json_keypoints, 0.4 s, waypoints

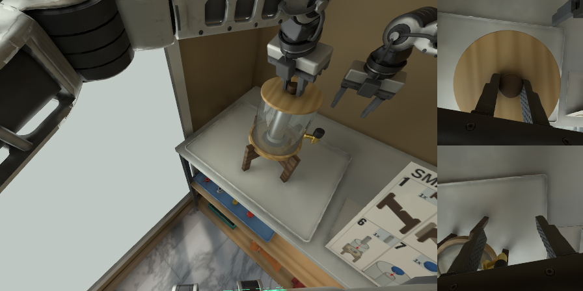R 501 -402 998, 10 -7 -99, -59 -81 0, 70. L 491 -207 1079, 26 -31 -91, -78 -63 0, 29. Base. Head -3 52. Camera 116 -4 1332, 62 -3 -78, -5 -100 0
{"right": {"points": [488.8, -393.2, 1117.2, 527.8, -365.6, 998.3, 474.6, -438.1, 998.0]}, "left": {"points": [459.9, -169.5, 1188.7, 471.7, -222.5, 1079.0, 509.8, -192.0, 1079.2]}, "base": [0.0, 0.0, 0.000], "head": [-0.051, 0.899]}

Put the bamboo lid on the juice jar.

{"right": {"points": [488.0, -392.0, 1116.7, 528.1, -365.0, 998.1, 475.1, -437.5, 997.6]}, "left": {"points": [459.4, -169.0, 1190.4, 455.8, -235.3, 1080.9, 525.6, -179.1, 1081.2]}, "base": [-0.1, 0.0, 0.000], "head": [-0.050, 0.896]}
